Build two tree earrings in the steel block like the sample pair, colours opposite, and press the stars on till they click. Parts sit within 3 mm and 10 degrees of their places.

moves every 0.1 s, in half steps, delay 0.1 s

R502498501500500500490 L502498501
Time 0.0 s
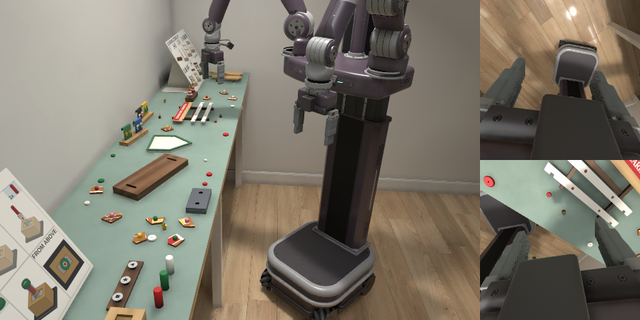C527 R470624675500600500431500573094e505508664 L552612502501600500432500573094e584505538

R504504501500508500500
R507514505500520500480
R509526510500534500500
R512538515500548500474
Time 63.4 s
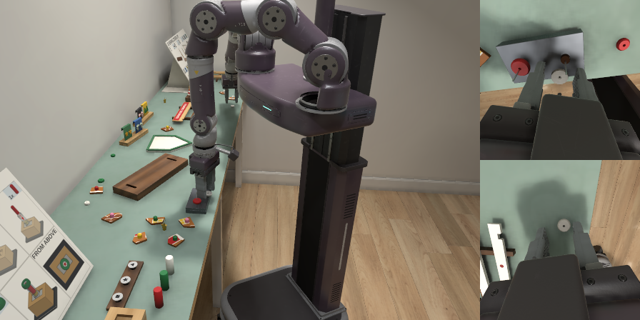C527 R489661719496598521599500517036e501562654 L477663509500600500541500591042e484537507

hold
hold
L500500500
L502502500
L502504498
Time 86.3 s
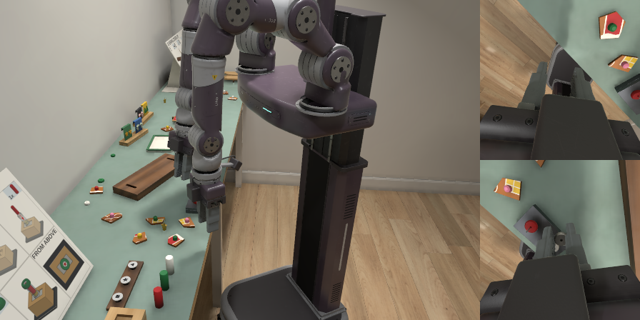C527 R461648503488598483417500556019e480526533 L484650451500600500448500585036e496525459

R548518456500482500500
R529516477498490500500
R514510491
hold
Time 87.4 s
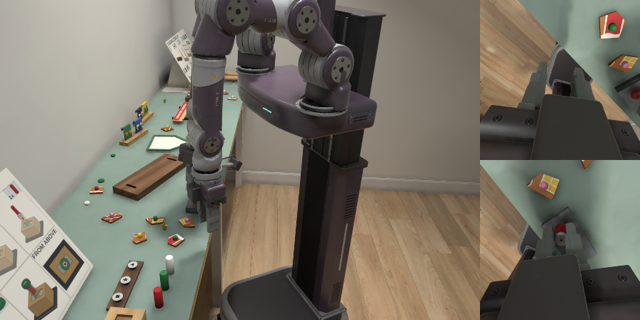C527 R470652494490598481411500546019e486530525 L484650452500600500448500585036e496524459

hold
hold
R502500500
R502502500
R502504502
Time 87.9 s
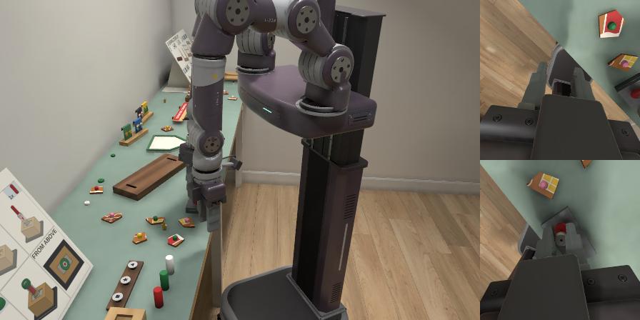C527 R470652494490598481411500546019e486530525 L484650452500600500448500585036e496524459

R502506502
R502506502
R502506502
R502506502
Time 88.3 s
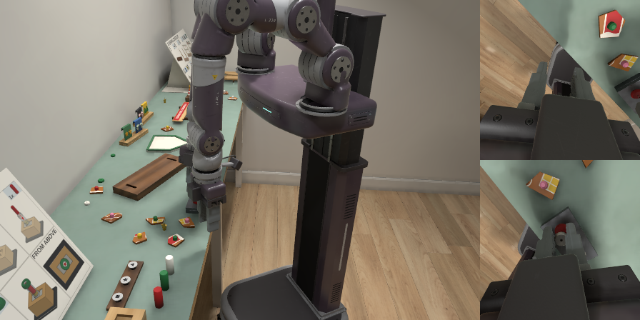C527 R470653494491598481411500546019e485531524 L484650452500600500448500585036e496524459

hold
hold
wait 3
R502498504
hold
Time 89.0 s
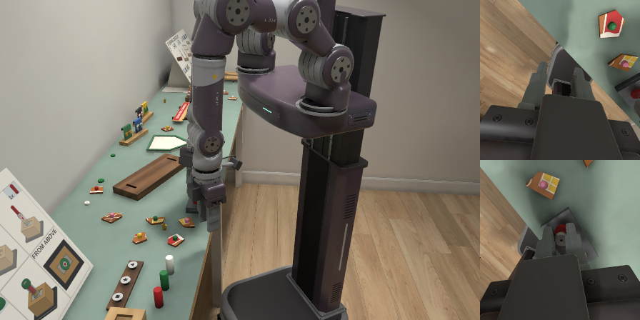C527 R470654494491598481411500546019e485532524 L484650452500600500448500585036e496524459

hold
R502500502
hold
R502502502
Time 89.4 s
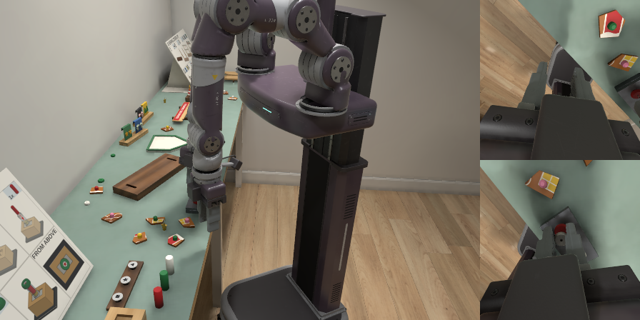C527 R470654494491598481411500546019e485532524 L484650452500600500448500585036e496524459

R502514502
R502526502e491524482 Le502500500
R502524502e491520482
R502514502500500500513
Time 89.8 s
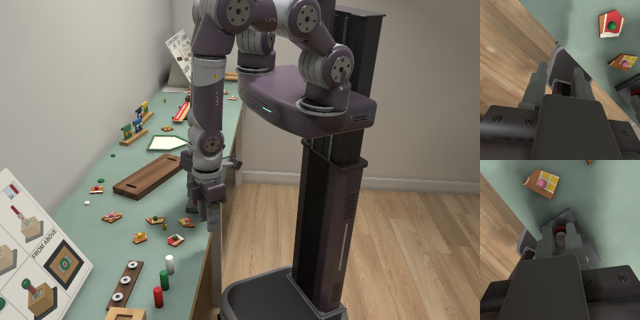C527 R470659494491598481411500546019e484535522 L484650452500600500448500585036e496524459

R500504500
hold
hold
R502494502
R502478502
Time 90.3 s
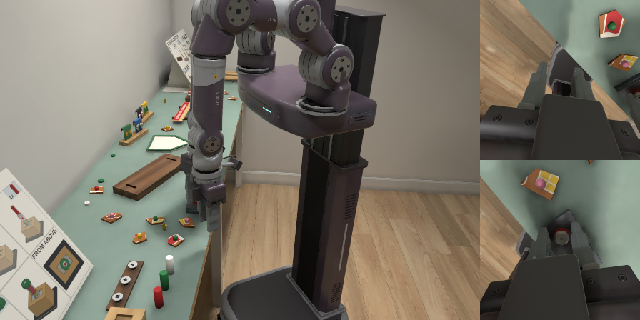C527 R470660494491598481411500546032e484537521 L484650452500600500448500585036e496524459

R500460508
R491456536502508500500
R480460567504516498500 L502496506
R470474601504526498500 L499484518498504500500
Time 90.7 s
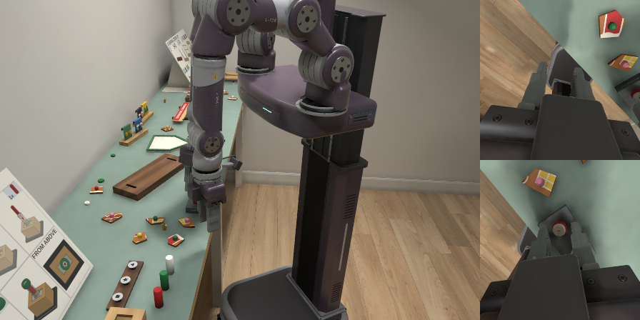C527 R469653497490598482412500548032e484530525 L484650452500600500448500585036e496524459

R468486625504534496500 L497474536498512500500
R471492637506540496500 L494474566500522500500
R477496637506544496500 L491482594500532500500
R481498639506548496500 L492492618500542500500
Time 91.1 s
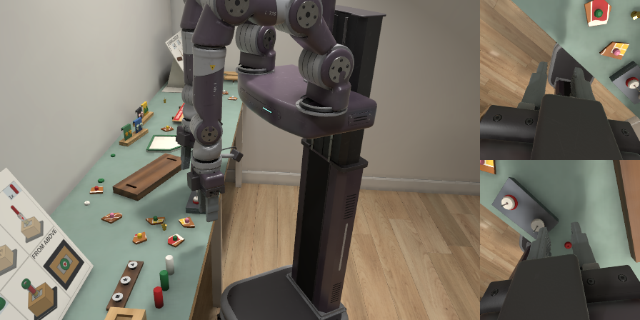C527 R463649522489599487426501567032e475524537 L483646460500600499456501590036e495520466

R487498638506552496500 L491500630500550500500
R493498636506556494500 L491506634500552500500
R499500636506560494500 L493512636502552500500
R503502634504566494500 L493516638502552500500
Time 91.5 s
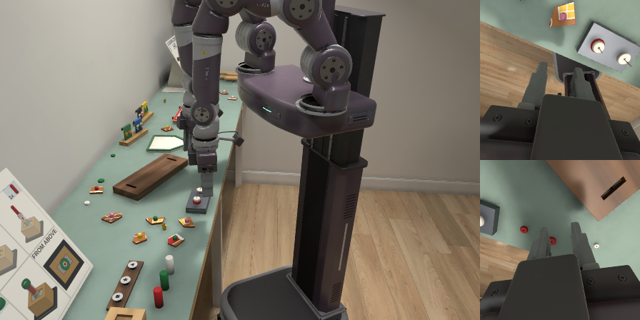C527 R459649552490599494457501590032e465522556 L480645486500600498490502599036e494520488

R509502630504568494500 L493520634502550500500
R513502627504568494500e494502562 L495524634502548500500e484524610
R518502623502568494500e506502616 L495528632502544500500e488514562
R522502623498566494500e505502574 L495532628504540502500e503538596
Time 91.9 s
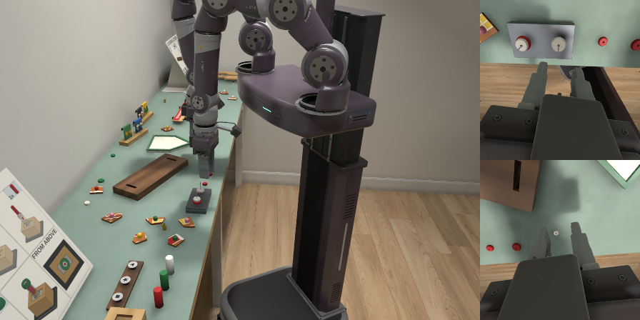C527 R460649578493600499500501600032e462523581 L478648513500600498524502597036e491524513

R526502619500564494500e528504613 L496536626502536502500e502522556
R524500603498556496500 L494536606502528500500e513546571
R523502583498544496500 L495538580500520500500e508548556
R514500557500530496500 L496532550502514502500
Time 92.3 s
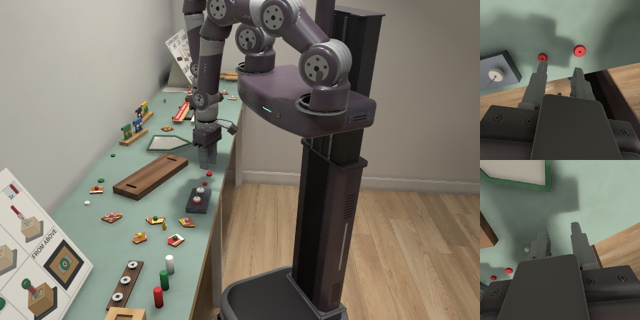C527 R465650607498600500551501586032e467523606 L476657542500600498552501585036e493533532

R509500534502520498500 L499526524
R503498516 L500514508
L502504500502500500500
hold
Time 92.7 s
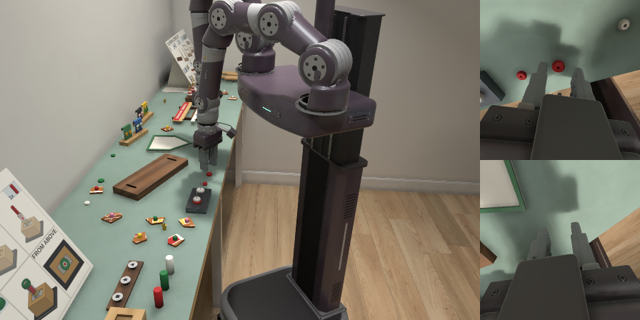C527 R467650616500600500564500577032e471523613 L475662550500600499557501582036e494539537

L500500500
hold
hold
R502498496 L502498496
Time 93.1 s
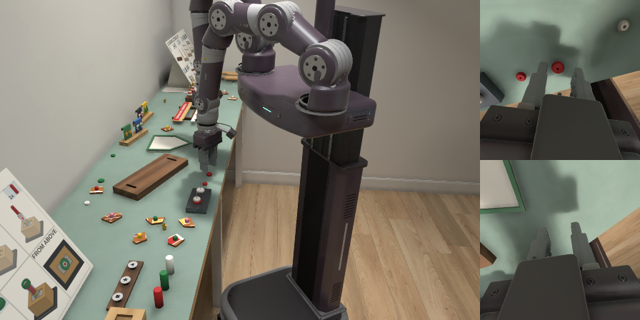C527 R466650617500600500564500577032e471523613 L475663550500600499557501582036e494540537

L502500494
hold
R500500498
hold
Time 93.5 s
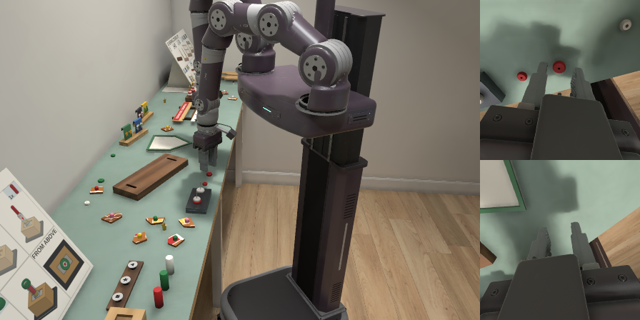C527 R467650616500600500564500577032e471523613 L475663549500600499557501582036e493540536

hold
L500512500
L500524500
L500526500
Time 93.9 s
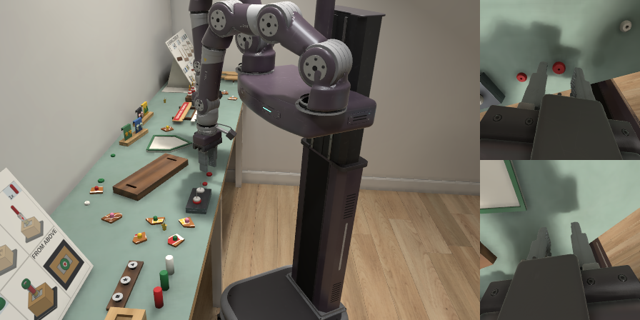C527 R466650616500600500564500577032e470524613 L475664549500600499557501582036e493541537

L500520500
L502512498
L502508498502500500464
hold
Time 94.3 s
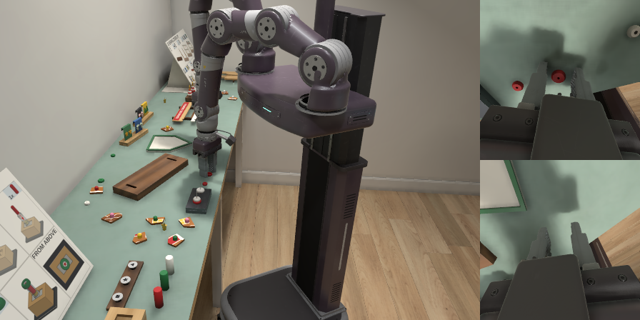C527 R466650616500600500564500577032e470524613 L475669549500600499557501582036e492545537

L500500500500500500500
hold
R502498500 L502498498
L502484496
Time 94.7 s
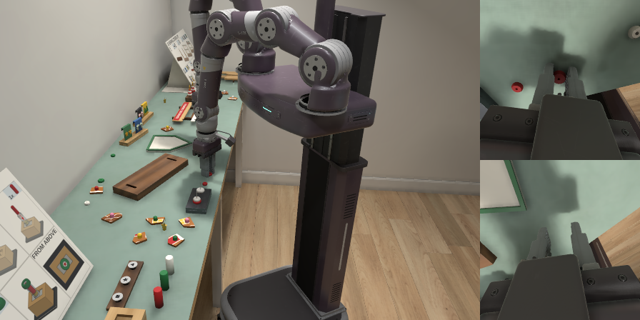C527 R466650616500600500564500577032e470524613 L475669549500600500557500582019e492546537

L500466492500498500500
L499456470500492500500
L496452446500486500500
L493452424500480500500
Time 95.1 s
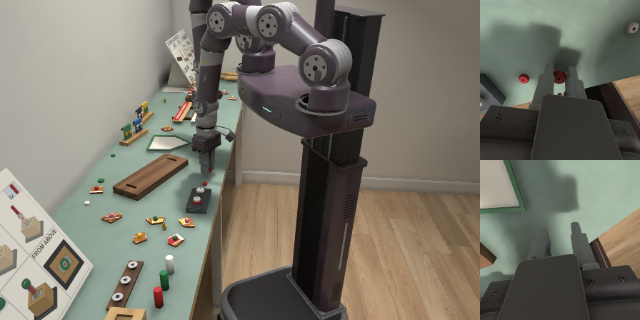C527 R466650616500600500564500577032e470524613 L475663547500600500555500583019e492540534

L493456410498474500500
L491460402498470500500
L491468404498470500500
L495480416498474498500
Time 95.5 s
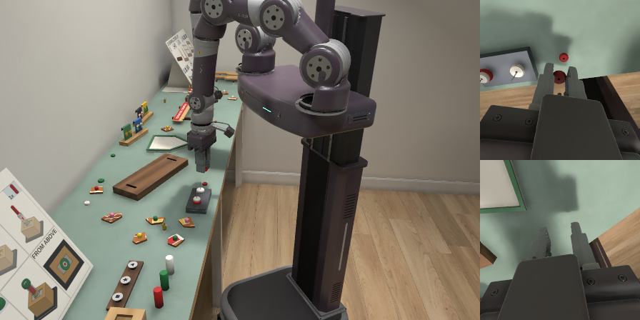C527 R466650616500600500564500577032e470524613 L473654531499600500541500591019e490529521

L496492434500480498500
L497506458500486500500
L499514480
L500510494
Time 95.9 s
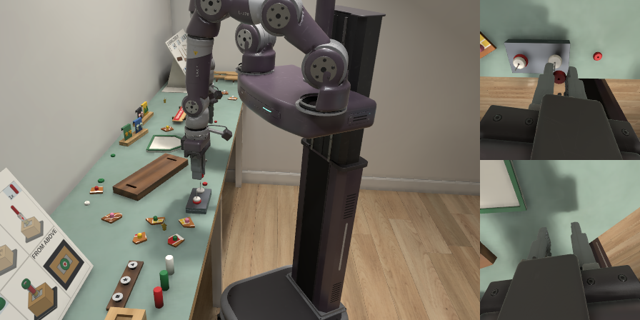C527 R466650616500600500564500577032e471524613 L471651514500600500524499597019e487527509

L502502498
hold
hold
hold
L502500498500498500500
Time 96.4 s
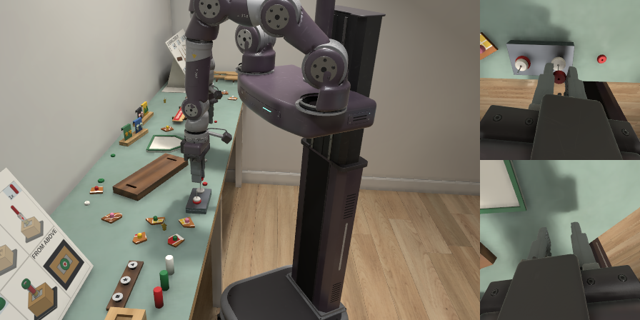C527 R466650616500600500564500577032e471524613 L471653513500600500523500597019e486528509

L502502498
L502504496
L502504496
L502506498
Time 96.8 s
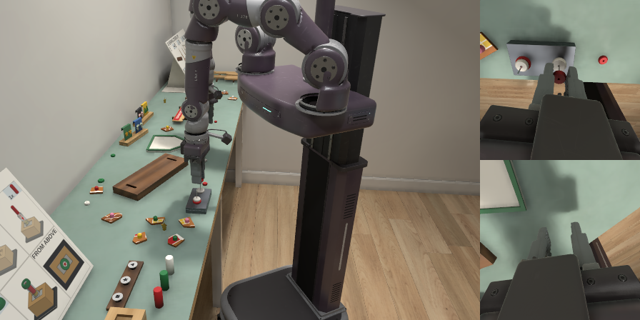C527 R466650616500600500564500577032e471524613 L471654512500600500522500597019e486529509

L502508500
L504506500
L504504498
hold
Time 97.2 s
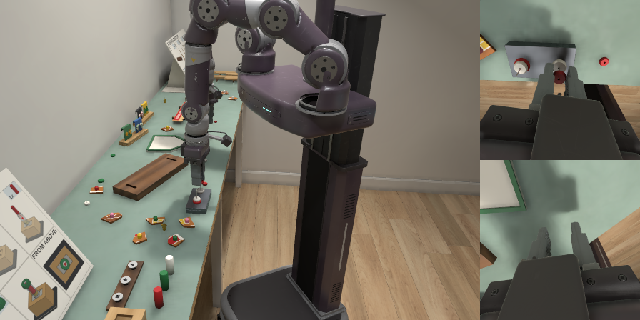C527 R466650616500600500564500577032e471524613 L471655513500600500522500597019e486530509

hold
hold
L502514500
L502528500
L500526500
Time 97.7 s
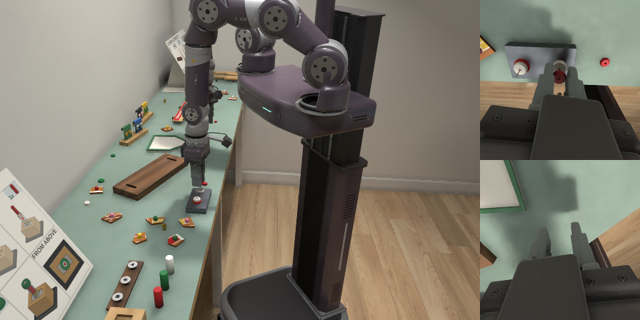C527 R466650616500600500564500577032e471524613 L471657512500600500522500597019e485532509

L502514498500500502512
hold
hold
hold
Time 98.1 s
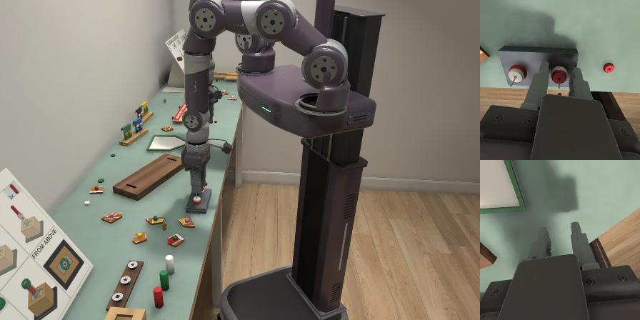C527 R466650616500600500564500577032e471524613 L471661512500600500522500597031e484536509

R500498496 L502496500
R491498482500492500500 L502480500
R479498465502480502500 L502460494500498500500
R464498445504466504500 L509450472500492500500
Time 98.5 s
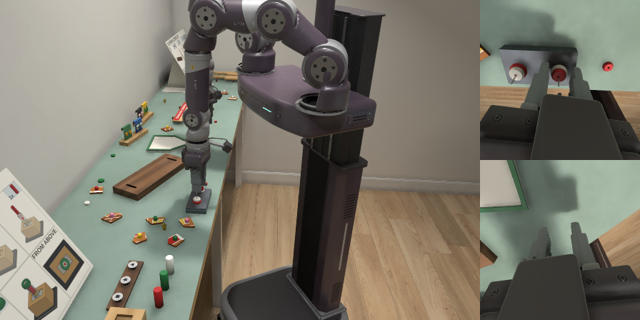C527 R466650615500600500563500578032e469524612 L471660512500600500522500597031e484534509

R449498426504456506500 L522450447500484500500
R437498408502450508500 L533466413500472500500
R432498399502446510500 L542484389500460498500
R428498395502446510500 L546494380500454498500
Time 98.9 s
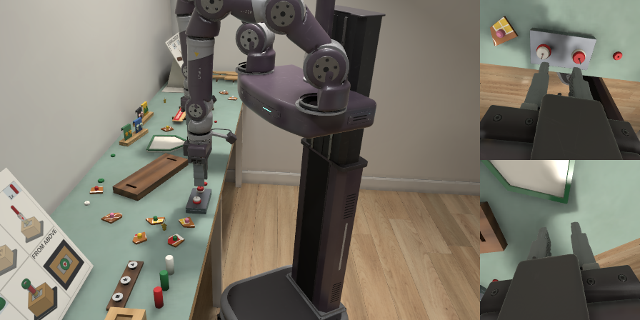C527 R454650599496600502535499594032e461524596 L475650501499600500510500600031e488524500

R428500393500450510500 L544500381500454500500
R428500391498456510500 L536502399500458500500
R426500391498458510500 L529500419500464500500
R428502393498464510500e477512427 L520500445498476500500
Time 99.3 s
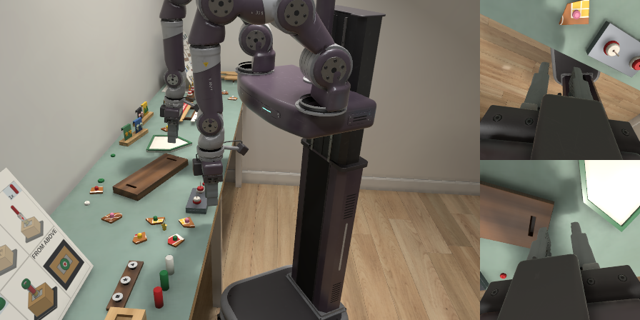C527 R440651578489599501502499600032e456525576 L484650479500600500480500598031e491523478

R426502391496468510500 L513500464498484500500
R426504389496470510500e474518431 L507500482e526504491
R428504391496474510500 Le522504505
R430504391496478510500
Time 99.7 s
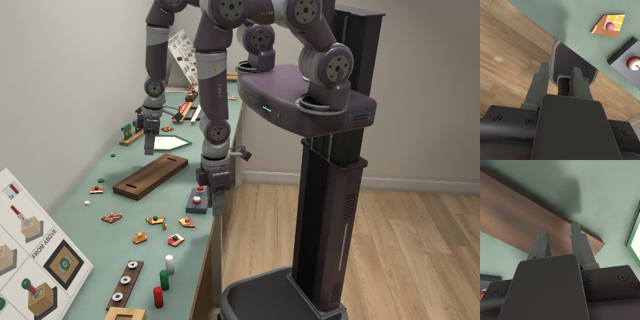C527 R421651552483598495473500596032e451528560 L487650468499600500464500593031e495524471

R430504389496480510500
R428508389496482510500
R428510389494484510500
R428512391494486510500
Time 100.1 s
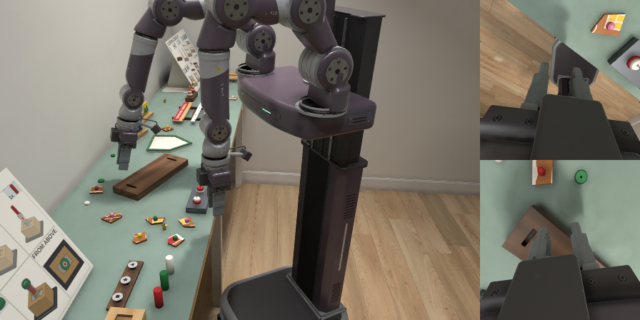C527 R407653531478597490459500591032e449537548 L487650468499600500464500593031e496524471

R430516397494486510500 L502498500
R443520416494490508500
R456520432496492508500
R470520457
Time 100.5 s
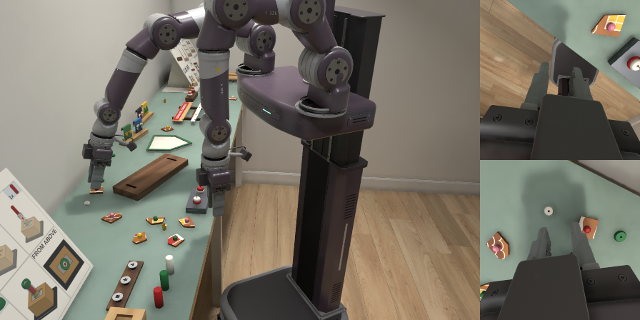C527 R391657506474595484449500586032e447552539 L487650468499600500464500593031e496524471

R485518479498498504500
R494510494
hold
R500500502
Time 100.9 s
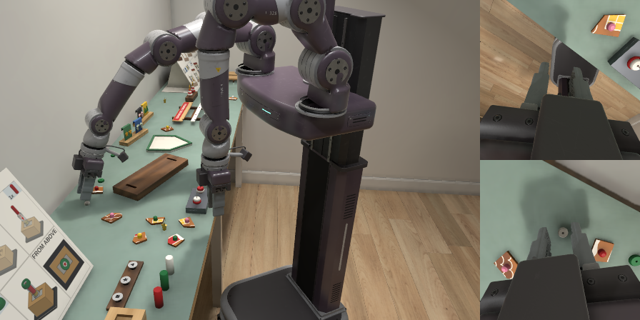C527 R386661499471594483447500585032e447561537 L487650468500600500464500593031e497524471

hold
hold
hold
hold
R502496504 L502498502
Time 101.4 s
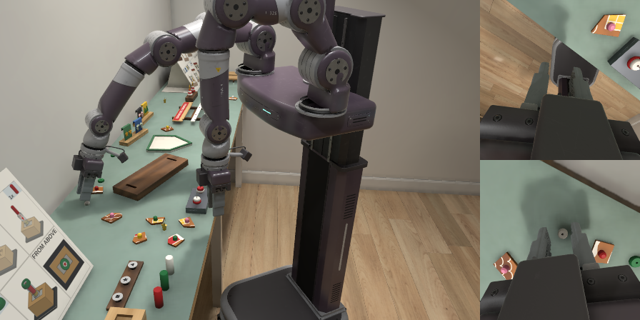C527 R386661499471594482447500585032e447561537 L487650468500600500464500593031e496524471

hold
L502498502
hold
R502498502
hold
R502506502
